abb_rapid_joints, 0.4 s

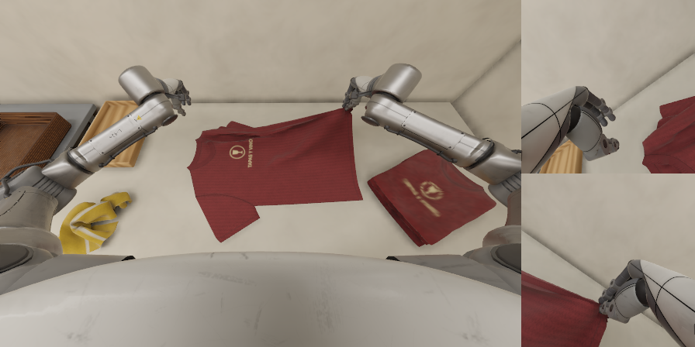R joints 36 61 -44 114 28 -64 60, 684 -321 199, 17 0 -99, 99 0 17, 0, tips 17 40 135, 25 53 135, 8 52 136, -11 51 132. L joints 33 51 -37 113 24 -72 54, 685 287 188, 16 1 -99, -99 0 -16, 33, tips 14 -25 134, 28 -75 138, 6 -75 137, -11 -72 132. Torso joints 793. Base. Head 0 60. Camera 122 0 674, 49 0 -87, 0 -100 0
T_ROB_R: MoveAbsJ [35.5,61.3,-44.3,113.6,28.4,-63.8,60.4], vmax, fine, tool0;
T_ROB_R: g_MoveTo 0.0;
T_ROB_R: Set_thumb [16.8,40.3,134.6];
T_ROB_R: Set_index [24.9,52.7,135.3];
T_ROB_R: Set_middle [8.0,52.0,135.7];
T_ROB_R: Set_ring [-11.1,51.2,131.5];
T_ROB_L: MoveAbsJ [32.5,50.6,-37.4,112.7,24.3,-72.2,54.0], vmax, fine, tool0;
T_ROB_L: g_MoveTo 33.3;
T_ROB_L: Set_thumb [14.4,-25.1,133.9];
T_ROB_L: Set_index [27.9,-74.6,137.7];
T_ROB_L: Set_middle [6.0,-74.6,137.5];
T_ROB_L: Set_ring [-11.1,-72.4,132.3];
Set_torso [793.1];
Set_base [0.0,0.0,0.0];
Set_head [0.1,60.3];

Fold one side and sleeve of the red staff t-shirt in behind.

T_ROB_R: Set_thumb [21.6,77.4,116.0];
T_ROB_R: Set_index [19.4,32.9,125.4];
T_ROB_R: Set_middle [5.0,39.9,128.8];
T_ROB_R: Set_ring [-11.1,52.2,131.6];
T_ROB_L: MoveAbsJ [33.4,47.2,-39.5,107.3,24.5,-70.9,53.0], vmax, fine, tool0;
T_ROB_L: g_MoveTo 51.4;
T_ROB_L: Set_thumb [13.0,-16.9,133.3];
T_ROB_L: Set_index [26.3,-85.0,136.0];
T_ROB_L: Set_middle [6.0,-83.4,135.0];
T_ROB_L: Set_ring [-11.1,-84.2,131.5];
Set_base [0.0,-0.1,0.0];
Set_head [0.0,60.3];
